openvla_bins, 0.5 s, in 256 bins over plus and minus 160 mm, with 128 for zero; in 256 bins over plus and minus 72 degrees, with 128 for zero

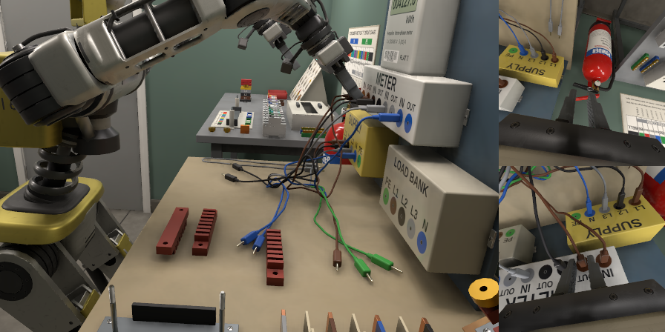R 225 -156 813, 61 75 23, 3 -32 95, 21. L 127 -283 1062, 61 76 24, 4 -32 95, 21. Base. Camera 334, 4 -95 -32

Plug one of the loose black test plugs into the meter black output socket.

88 114 130 129 105 121 48 128 128 128 128 128 128 48 128 128 128
